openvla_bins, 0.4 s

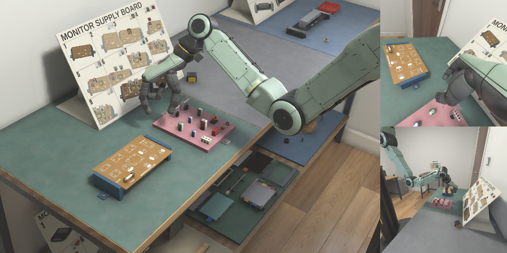R -88 -52 1392, -1 93 37, -100 -1 0, 27, tips 19 24 148, 20 89 150, 8 52 90, -13 48 80. Camera 876, 6 -80 -59

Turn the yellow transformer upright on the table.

142 104 162 107 169 163 58 128 129 129 128 128 128 128 128 128 128 128 128
